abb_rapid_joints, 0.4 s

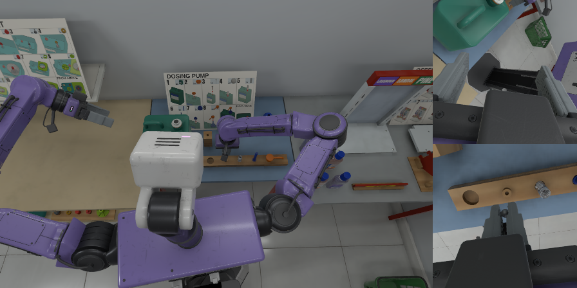R joints 107 51 57 123 -70 -79 101, 406 -175 121, 1 0 -100, -15 -99 0, 10. L joints 146 60 40 94 12 -98 -4, 469 230 411, -14 -73 -67, -75 -36 55, 94. Torso joints 798. Base. Camera -22 -57 1096, 43 -8 -90, -18 -98 0
T_ROB_R: MoveAbsJ [107.0,50.7,56.8,123.1,-69.8,-79.4,101.0], vmax, fine, tool0;
T_ROB_R: g_MoveTo 10.4;
T_ROB_L: MoveAbsJ [146.1,59.5,40.1,94.1,12.0,-97.6,-4.0], vmax, fine, tool0;
T_ROB_L: g_MoveTo 94.0;
Set_torso [798.5];
Set_base [0.0,0.0,0.0];

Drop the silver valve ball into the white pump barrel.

T_ROB_R: MoveAbsJ [118.8,44.7,63.9,118.2,-47.7,-91.1,102.7], vmax, fine, tool0;
T_ROB_R: g_MoveTo 6.5;
